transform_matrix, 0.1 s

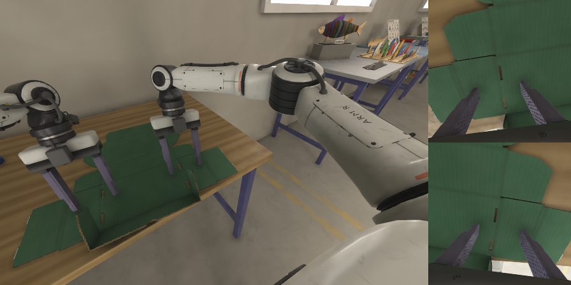R 504 -124 28, -30 3 -95, 0 -100 -3, 80. L 505 125 28, -30 -4 -95, 0 -100 4, 80. Base. Camera 145 -40 409, 69 -36 -63, -47 -88 0
right matrix: 0.954 0.002 -0.300 0.504 0.012 -0.999 0.031 -0.124 -0.299 -0.033 -0.954 0.028; gripper: 0.080
left matrix: 0.955 0.001 -0.297 0.505 -0.010 -0.999 -0.035 0.125 -0.297 0.037 -0.954 0.028; gripper: 0.080
base: 0.000 0.000 0.000

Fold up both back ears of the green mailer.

right matrix: 0.994 0.002 -0.106 0.556 0.009 -0.997 0.071 -0.142 -0.106 -0.072 -0.992 0.029
left matrix: 0.995 -0.001 -0.102 0.557 -0.009 -0.997 -0.071 0.144 -0.102 0.072 -0.992 0.030
